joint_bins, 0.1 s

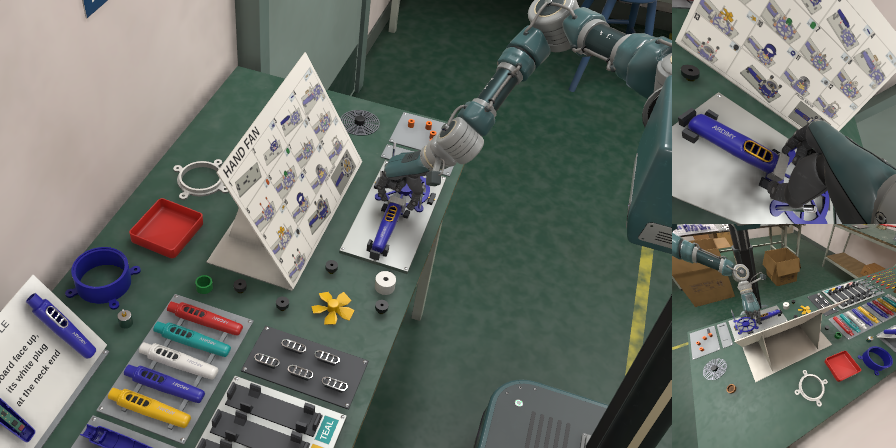R joints 77 47 -114 109 26 -58 95, 520 -138 792, 0 1 -100, 100 -6 0, 29, tips 15 17 124, 15 77 126, 6 44 74, -10 40 66, -21 39 59. Torso joints 709. Base. Camera 292 1066 1963, 20 -67 -72, -94 -34 5

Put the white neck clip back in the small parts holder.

128 128 128 128 128 128 128 52 128 128 128 128 128 128 128 128 128 128 128 128 128 128 128 128 128 128 128
